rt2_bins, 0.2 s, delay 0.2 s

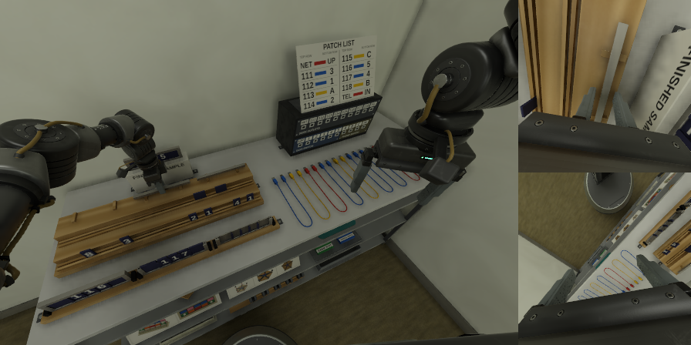R 350 -263 405, 0 0 -100, 30 95 0, 110. L 653 343 91, 0 0 -100, 94 34 0, 32. Camera 130 -5 708, 68 -4 -73, -6 -100 0

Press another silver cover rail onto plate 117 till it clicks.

0 128 128 128 128 128 128 0 128 128 128 128 128 128 181
